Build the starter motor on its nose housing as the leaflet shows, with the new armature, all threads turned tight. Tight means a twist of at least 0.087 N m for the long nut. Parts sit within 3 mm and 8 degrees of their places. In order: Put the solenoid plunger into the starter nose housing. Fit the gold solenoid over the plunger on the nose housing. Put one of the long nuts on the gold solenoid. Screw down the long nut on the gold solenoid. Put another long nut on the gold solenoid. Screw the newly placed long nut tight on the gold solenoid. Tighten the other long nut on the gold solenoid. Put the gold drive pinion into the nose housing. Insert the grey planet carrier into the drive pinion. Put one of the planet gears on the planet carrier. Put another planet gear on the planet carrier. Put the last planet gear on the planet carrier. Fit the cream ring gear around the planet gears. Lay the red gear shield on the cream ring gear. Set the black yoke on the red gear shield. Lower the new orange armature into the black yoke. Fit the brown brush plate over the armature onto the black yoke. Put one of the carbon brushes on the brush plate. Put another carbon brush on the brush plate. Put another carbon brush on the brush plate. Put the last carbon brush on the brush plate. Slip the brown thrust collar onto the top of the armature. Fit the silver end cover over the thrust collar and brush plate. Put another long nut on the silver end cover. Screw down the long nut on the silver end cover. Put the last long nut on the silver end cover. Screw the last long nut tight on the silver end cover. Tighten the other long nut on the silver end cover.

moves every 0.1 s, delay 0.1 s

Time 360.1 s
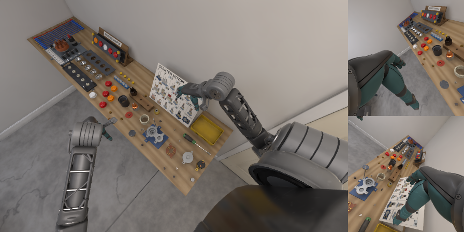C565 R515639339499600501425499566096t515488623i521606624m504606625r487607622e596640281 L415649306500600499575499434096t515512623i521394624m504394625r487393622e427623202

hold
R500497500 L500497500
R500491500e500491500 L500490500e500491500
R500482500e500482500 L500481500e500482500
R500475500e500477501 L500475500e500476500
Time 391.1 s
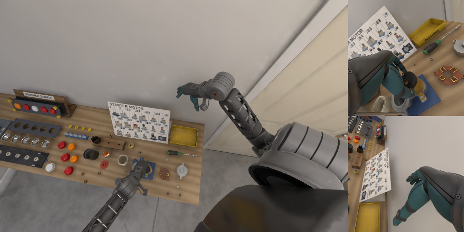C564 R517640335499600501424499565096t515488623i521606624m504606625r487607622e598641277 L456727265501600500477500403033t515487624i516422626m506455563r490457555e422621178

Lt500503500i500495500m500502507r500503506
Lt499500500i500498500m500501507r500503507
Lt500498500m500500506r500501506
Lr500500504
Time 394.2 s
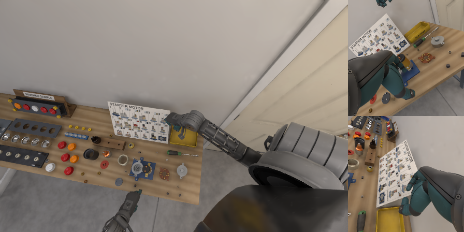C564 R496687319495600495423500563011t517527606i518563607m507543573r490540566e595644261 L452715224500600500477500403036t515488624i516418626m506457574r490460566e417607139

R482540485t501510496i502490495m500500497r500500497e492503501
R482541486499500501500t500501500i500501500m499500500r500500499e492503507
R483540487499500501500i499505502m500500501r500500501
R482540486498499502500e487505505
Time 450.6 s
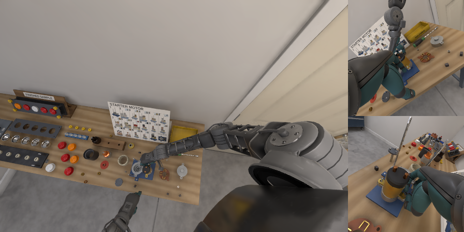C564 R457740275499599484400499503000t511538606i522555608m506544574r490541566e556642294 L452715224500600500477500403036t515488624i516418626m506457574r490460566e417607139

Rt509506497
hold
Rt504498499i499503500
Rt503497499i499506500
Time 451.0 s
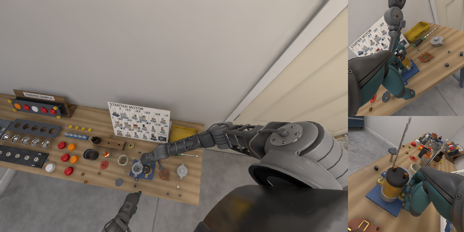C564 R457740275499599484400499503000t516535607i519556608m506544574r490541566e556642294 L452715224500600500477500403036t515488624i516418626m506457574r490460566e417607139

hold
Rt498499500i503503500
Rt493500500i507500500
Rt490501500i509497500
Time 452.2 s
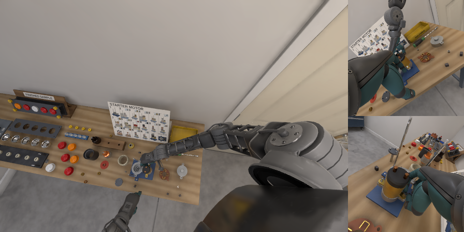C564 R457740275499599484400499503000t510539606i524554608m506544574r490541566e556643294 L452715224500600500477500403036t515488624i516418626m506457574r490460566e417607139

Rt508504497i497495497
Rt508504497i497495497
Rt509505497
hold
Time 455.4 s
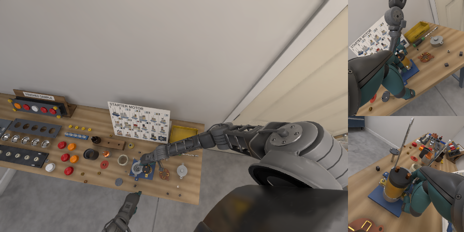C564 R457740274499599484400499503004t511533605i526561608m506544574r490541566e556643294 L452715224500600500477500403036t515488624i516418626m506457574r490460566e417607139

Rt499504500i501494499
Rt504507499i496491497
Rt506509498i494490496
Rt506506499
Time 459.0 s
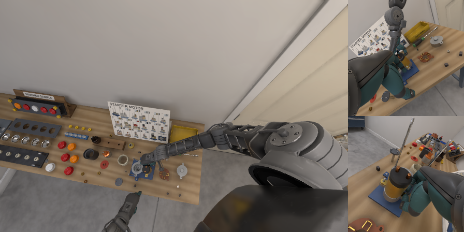C564 R457740274499599484400499503005t519533605i518561608m506544574r490541566e556643294 L452715224500600500477500403036t515488624i516418626m506457574r490460566e417607139

Rt491501500i508498500
Rt490502500i509496500
Rt494502500i505495500
Rt500505500i500493499
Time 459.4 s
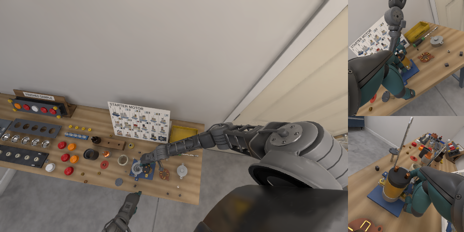C564 R457740275499599484400499504002t508534606i528559609m506544574r490541566e556643294 L451715224500600500477500403036t515488624i516418626m506457574r490460566e417607139

Rt505508499i496491497
Rt506509498i494490496
Rt506505498i496494497
hold
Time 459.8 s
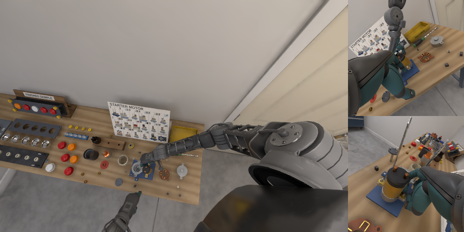C564 R457740275499599484400499503000t509539606i524554608m506544574r490541566e556643294 L452715224500600500477500403036t515488624i516418626m506457574r490460566e417607139

Rt507504498i497495497
Rt508504498
Rt508504497i497495497
Rt509505497
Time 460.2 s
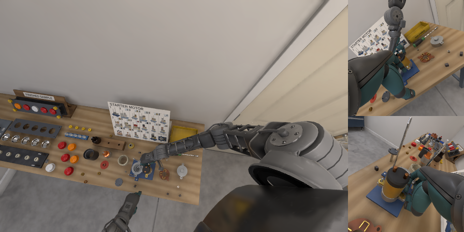C564 R457740275499599484400499503000t511537606i522555608m506544574r490541566e556642294 L451715224500600500477500403036t515488624i516418626m506457574r490460566e417607139

Ri498495496
Ri499495497
Rt507507496
Rt505498499i499503500
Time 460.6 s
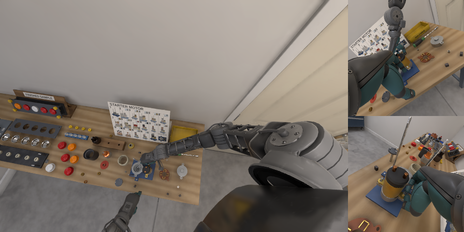C564 R457740275499599484400499503000t515536607i519556608m506544574r490541566e556642294 L452715224500600500477500403036t515488624i516418626m506457574r490460566e417607139

Rt505497499i499506500
Rt502497499
Rt497498500i502503500
Rt492500500i506500500
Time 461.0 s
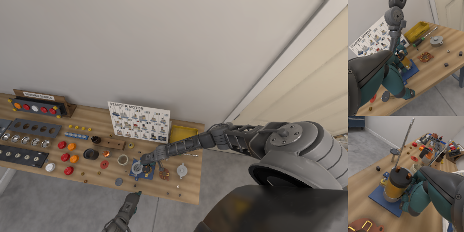C564 R457740274499599484400499503005t518532605i519561608m506544574r490541566e556643294 L452715224500600500477500403036t515488624i516418626m506457574r490460566e417607139

Rt490501500i509497500
Rt492502500i507496500
Rt497504500i502494499
Rt503507499i497492498
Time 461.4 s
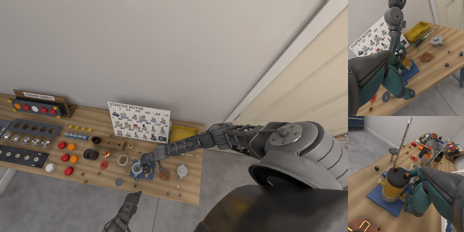C564 R457740275499599484400499504002t508535606i528559608m506544574r490541566e556643294 L451715224500600500477500403036t515488624i516418626m506457574r490460566e417607139

Rt506509498i495490497
Rt507506498
hold
Ri497495497
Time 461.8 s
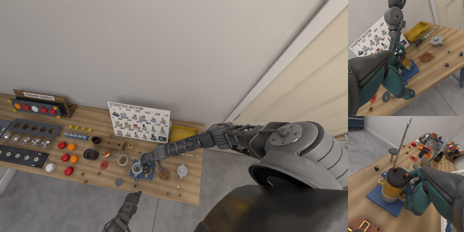C564 R457740275499599484400499503000t510539606i525553608m506544574r490541566e556643294 L451715224500600500477500403036t515488624i516418626m506457574r490460566e417607139

Rt507504498i496496497
Rt508504497
Rt509504497i497495496
Ri498495497
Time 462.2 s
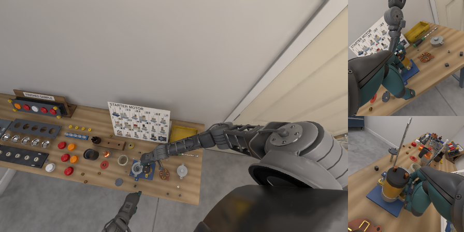C564 R457740275499599484400499503000t512536606i521555608m506544574r490541566e556642294 L451715224500600500477500403036t515488624i516418626m506457574r490460566e417607139

Rt508506497
Rt507507496
Rt504499499i498502500
Rt504498499i498505500
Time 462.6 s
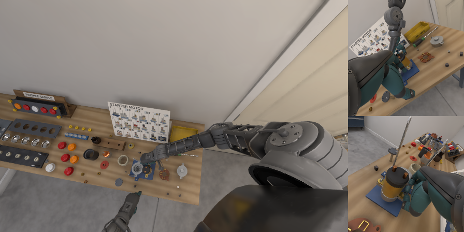C564 R457740275499599484400499503000t517535606i519556608m506544574r490541566e556642294 L452715224500600500477500403036t515488624i516418626m506457574r490460566e417607139

Rt503497499i499506500
Rt499498500i501504500
Rt494499500i505501500
Rt490501500i508498500
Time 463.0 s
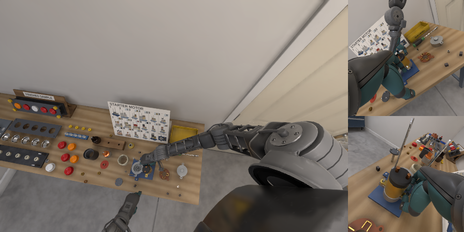C564 R457740274499599484400499503006t516532606i520562608m506544574r490541566e556643294 L452715224500600500477500403036t515488624i516418626m506457574r490460566e417607139

Rt491502500i509496500
Rt495503500i504495499
Rt501506499i499493498
Rt505508498i495490497
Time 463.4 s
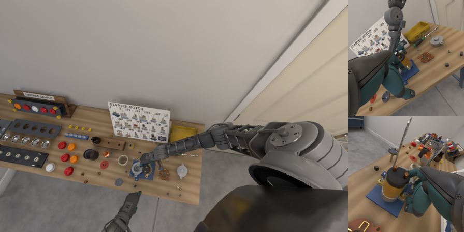C564 R457740275499599484400499504000t508536605i528557608m506544574r490541566e556643294 L451715224500600500477500403036t515488624i516418626m506457574r490460566e417607139

Rt506508498i495490497
Rt506505499i497495498
Ri497496497
Rt507504498i497496497
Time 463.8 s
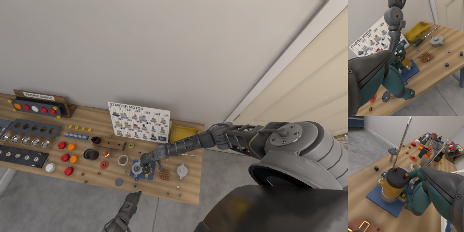C564 R457740275499599484400499503000t510539605i525554608m506544574r490541566e556643294 L452715224500600500477500403036t515488624i516418626m506457574r490460566e417607139

Rt508503498i497496497
Ri497495497
Rt509504497i497495497
Rt509505497i497495497
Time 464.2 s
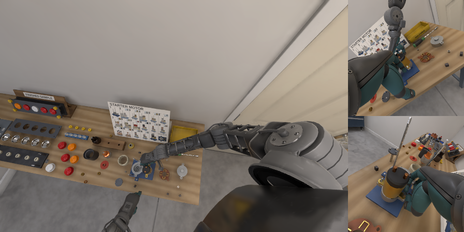C564 R457740275499599484400499503000t511537606i521555608m506544574r490541566e556642294 L451715224500600500477500403036t515488624i516418626m506457574r490460566e417607139

hold
Ri500495497
Rt504504497i500497498
Rt504499499i500503500
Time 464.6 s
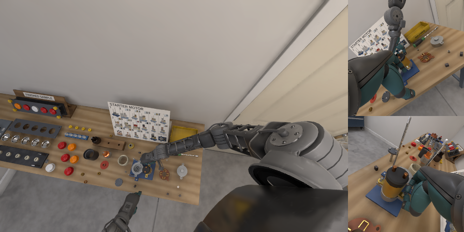C564 R457740275499599484400499503000t516536606i519556608m506544574r490541566e556642294 L452715224500600500477500403036t515488624i516418626m506457574r490460566e417607139

Rt504496499i499506500
hold
Rt500498500
Ri500501500
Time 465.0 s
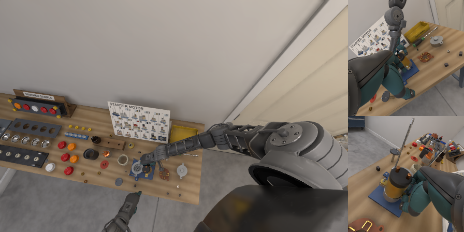C564 R457740274499599484400499503006t519532605i518561608m506544574r490541566e556643294 L452715224500600500477500403036t515488624i516418626m506457574r490460566e417607139

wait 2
Rt500499501i500501500
Rt499499501i500502500m500500501r500499500
Rt499499501
Rt499505500i500495500
Ri500495500
Ri500495500
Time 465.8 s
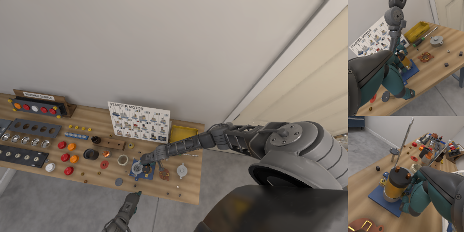C564 R457740274499599484400500503004t517533606i518561608m506544574r490540566e556643294 L452715224500600500477500403036t515488624i516418626m506457574r490460566e417607139

Rt500497500i501495500
Rt500497500i501495500
Rt500500499i500499499
Rt500504498i500497497m500500498r500500498
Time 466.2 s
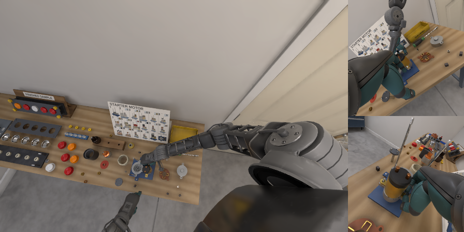C564 R457740274499599484400499503003t517532607i519556609m506544574r490540566e556643294 L451715224500600500477500403036t515488624i516418626m506457574r490460566e417607139

Rt501506497i501495496m500500497r500500497
Rm500500497r500500497
Rt500503499i501495497m500500497r500500497
Rt500501500i501496498m500500497r500500497
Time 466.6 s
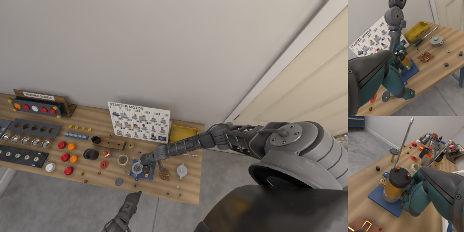C564 R457740274499599484400499503001t518535605i519557608m506544571r490540563e556643294 L452715224500600500477500403036t515488624i516418626m506457574r490460566e417607139

Rm500500497
Rm500500497r500501498
hold
hold
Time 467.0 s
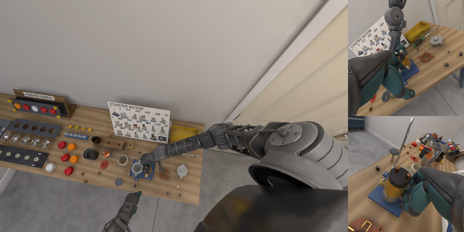C564 R457740274499599484400499503001t518534606i519557608m507544567r490541559e556643294 L452715224500600500477500403036t515488624i516418626m506457574r490460566e417607139

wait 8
Rt501504498i501498498m500500501r500500501
Rt500498500i500504500m500500502r500500502
Rt499498500i501505500m500500503r500500503
Rt496498500i504503500m500500503
Rt492500500i507499500m500500503r500499502
Rt491502500i508497500r500499502
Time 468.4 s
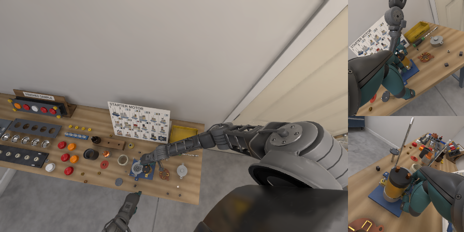C564 R457740274499599484400499503005t515533606i522561608m507544570r490541562e556643294 L452715224500600500477500403036t515488624i516418626m506457574r490460566e417607139

Ri505496500m500500502
Rt499504500i500494499r500500502
Rt504507498i496491497
Rt506509497i494490496
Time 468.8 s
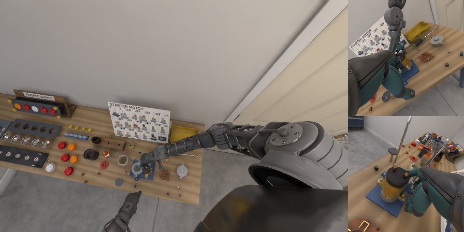C564 R457740275499599484400499504000t509536606i528557608m506544573r490540564e556643294 L451715224500600500477500403036t515488624i516418626m506457574r490460566e417607139

Rt506505499m500500501
Rt506504499
Rt507504498
Rt508503498i497496497r500500501
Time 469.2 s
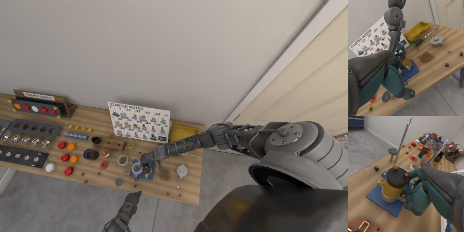C564 R457740275499599484400499503000t510539605i525553608m506544574r490540565e556643294 L451715224500600500477500403036t515488624i516418626m506457574r490460566e417607139

Rt508503497i496496497
Rt509504497i496496497
Rt509505497i497495497
Rt509505497
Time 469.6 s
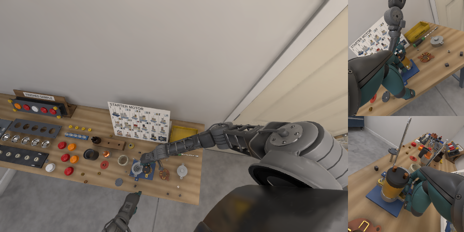C564 R457740275499599484400499503000t512537605i521555608m506544574r490540566e556642294 L452715224500600500477500403036t515488624i516418626m506457574r490460566e417607139

Rt509506497
Rt506504498i500496498
Rt506500499i499501500m500501501
Rt506496500i499506501
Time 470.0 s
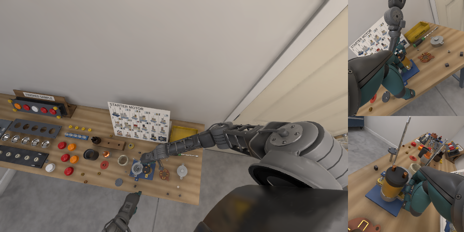C564 R457740275499599484400499503000t514536606i519555608m507544574r490540566e556642295 L452715224500600500477500403036t515488624i516418626m506457574r490460566e417607139

Rt506496500i499506501
Rt502497500
Rt499499500
Rt498500500i501501499
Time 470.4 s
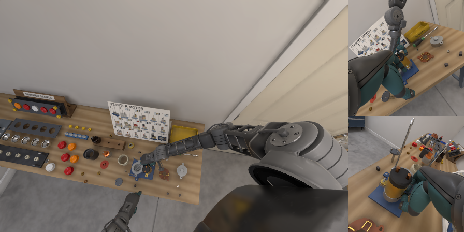C564 R457740274499599484400499503006t520532606i518561609m507545575r490540566e556643294 L452715224500600500477500403036t515488624i516418626m506457574r490460566e417607139

Rt499500500i500501500
hold
Rt499499501i499501500m500499500
hold
Rt499505500i501494499
hold
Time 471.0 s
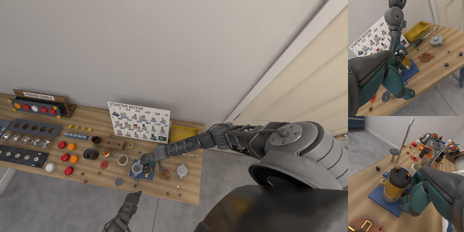C564 R457740274499599484400500503005t518532606i518561608m507544575r490540566e556643294 L452715224500600500477500403036t515488624i516418626m506457574r490460566e417607139

Rt500504500
Rt500498500i500499500
Rt500500499i500498499m500500499r500500499
Rt500503497i500496497m500500497r500500497
Rt500505497i501494496
Ri501495497m500500497r500500497
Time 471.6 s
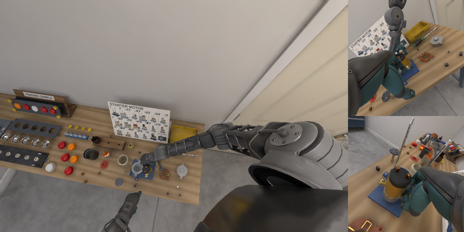C564 R457740274499599484400500503001t518535605i518557607m507544572r490540563e556643294 L452715224500600500477500403036t515488624i516418626m506457574r490460566e417607139

Rt500505498i501494497m500500497r500500497
Rt500504499i501495498m500500497
Rt500502500i500496499m500500497r500500497
Rt500501500i500497499m500500497r500501498
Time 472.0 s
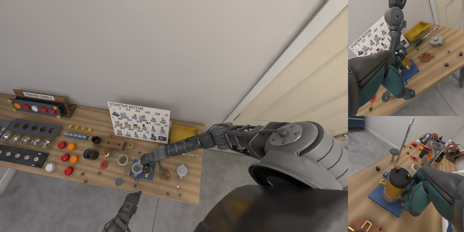C564 R457740274499599484400499503001t518535606i518557608m507544568r490540560e556643294 L452715224500600500477500403036t515488624i516418626m506457574r490460566e417607139

hold
Rt500502499r500501500
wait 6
Rt501506497i501495497m500500501r500500501
Rt500500499i500502499m500500502r500500502
Rt500497500i500505500m500500503r500500502
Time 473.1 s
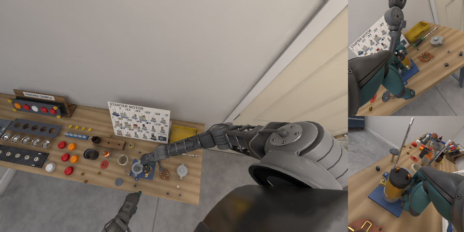C564 R457740274499599484400500503001t518535606i518557608m507544567r490541560e556643294 L452715224500600500477500403036t515488624i516418626m506457574r490460566e417607139

Rt498497500i503504500m500500503r500499502
Rt494499500i506501500r500499502
Rt491501500i508498500m500500502r500500502
Rt492502500i507497500m500500502r500500502
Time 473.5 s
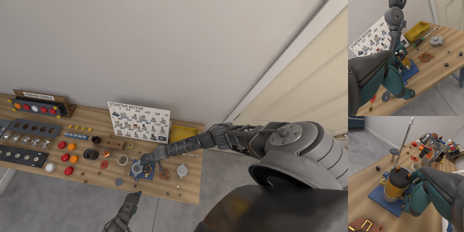C564 R457740274499599484400500503004t512533606i525561608m507544570r490541563e556643294 L452715224500600500477500403036t515488624i516418626m506457574r490460566e417607139

Rt496503500i502495499
Rt502506499i497492498r500500501
Rt506509498i495490497m500500501r500500501
Rt507507498i496492497
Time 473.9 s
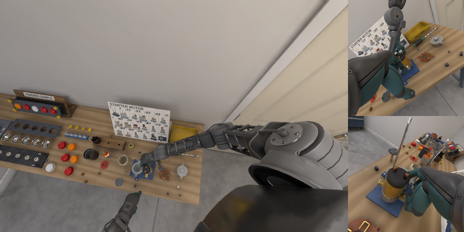C564 R457740275499599484400499504000t510538605i525554607m507544572r490541564e556643294 L452715224500600500477500403036t515488624i516418626m506457574r490460566e417607139

Rr500500501
Ri496495497
Rt507505498m500500501
Rt508505497
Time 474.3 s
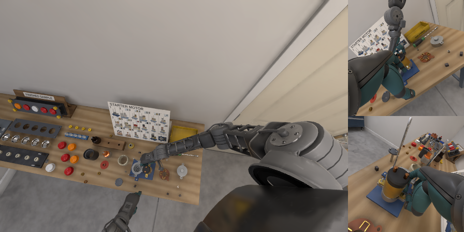C564 R457740275499599484400499503000t510538606i523555608m507544573r490541565e556643294 L452715224500600500477500403036t515488624i516418626m506457574r490460566e417607139

Ri498494497
Rt509506496i498494496
Ri498494496
Rt509507496
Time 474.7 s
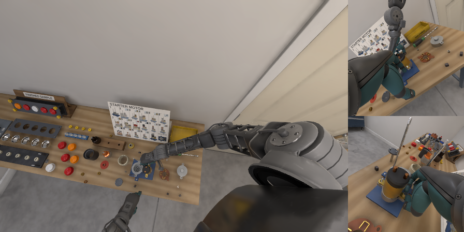C564 R457740275499599484400499503000t513536606i520556608m507544573r490541565e556642294 L452715224500600500477500403036t515488624i516418626m506457574r490460566e417607139

Rt506507497i500494497r500500501
Rt505503498i500498498
Rt505499499i499503500
Rt505497499i499506500
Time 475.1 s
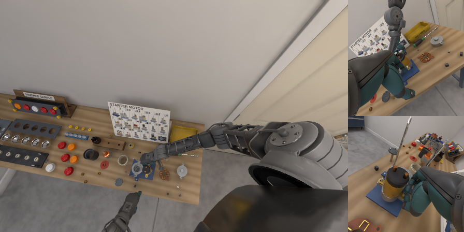C564 R457740275499599484400500503000t517535606i519557608m507544573r490541566e556642294 L452715224500600500477500403036t515488624i516418626m506457574r490460566e417607139

Ri499504500
Rt500498500
hold
Ri501500500
Ri500501500
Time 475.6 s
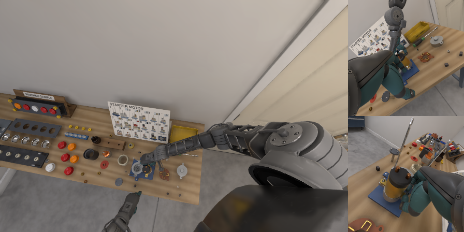C564 R457740274499599484400500503005t519532605i519561608m507544574r490541566e556643294 L452715224500600500477500403036t515488624i516418626m506457574r490460566e417607139

Rt499499501
Ri499502500m499500501
Rt499501501i500498500
Rt500505500i501495500
Rt500505500
Ri500495500
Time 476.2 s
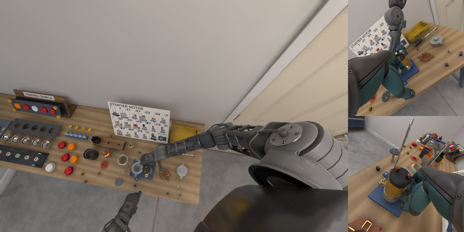C564 R457740274499599484400500503002t518535607i519558608m506544574r490541566e556643294 L452715224500600500477500403036t515488624i516418626m506457574r490460566e417607139

Rt500498500i500495500
Rt500499499i500498499
Rt500503497i501497497m500500498r500500498
Rt500506496i501495496m500500497r500500497
